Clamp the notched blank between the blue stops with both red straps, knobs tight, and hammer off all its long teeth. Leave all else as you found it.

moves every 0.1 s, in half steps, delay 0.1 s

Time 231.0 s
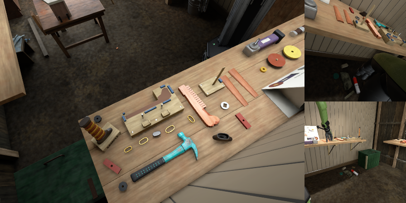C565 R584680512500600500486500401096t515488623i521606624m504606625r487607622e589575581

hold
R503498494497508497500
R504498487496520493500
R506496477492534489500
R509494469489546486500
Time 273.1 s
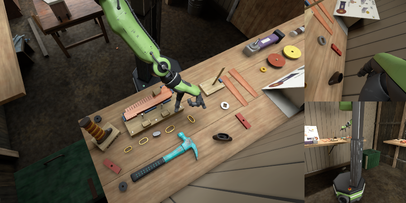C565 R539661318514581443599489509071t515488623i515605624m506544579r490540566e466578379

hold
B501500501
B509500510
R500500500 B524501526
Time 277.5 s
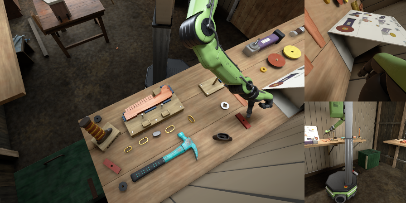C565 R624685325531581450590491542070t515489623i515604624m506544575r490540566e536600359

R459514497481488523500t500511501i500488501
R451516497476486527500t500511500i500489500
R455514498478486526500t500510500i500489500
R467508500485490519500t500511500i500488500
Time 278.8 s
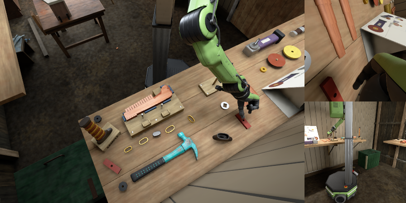C565 R613691322526574438585514552026t515518625i516574625m506544574r490540566e533600359

R509550486494498470500
R507550493494500476500
R506542497494502484500
R503536500495504491500
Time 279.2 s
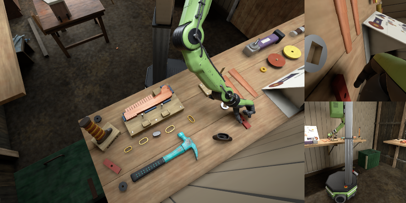C565 R614701320538566435586501551027t515518625i515576625m506544574r490540566e533618370

R501528501496504496500
R500516500
R499506499499502499500
Rt502508500i501494500
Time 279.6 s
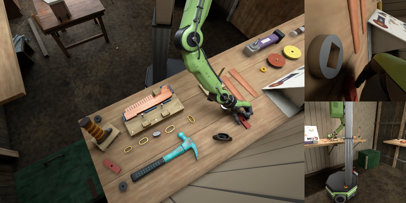C565 R615704320539563433587500550027t513517624i514575625m506544574r490540566e535623373

R499504499t502513500i501488500
Rt502513500
Rt502502500i501495500
Rt503506498i502494498m500500499r500500499
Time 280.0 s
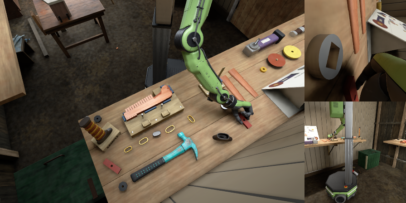C565 R615704320539563433587499550015t513527625i514570626m506544574r490540566e535623373

Rt503516496i503483496m500500497r500500497
Rt503519495i503480495
Rm500500497r500500497
Rm500500497r500500497
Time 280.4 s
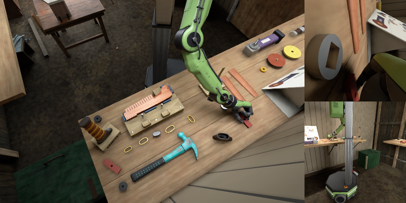C565 R615704320539563433587499550009t514531624i515567625m506544571r490540563e535623373

Rm500500497r500500497
Rm500500497r500500497
R492496497501500504500
R492476494504498507500m500500497r500501497
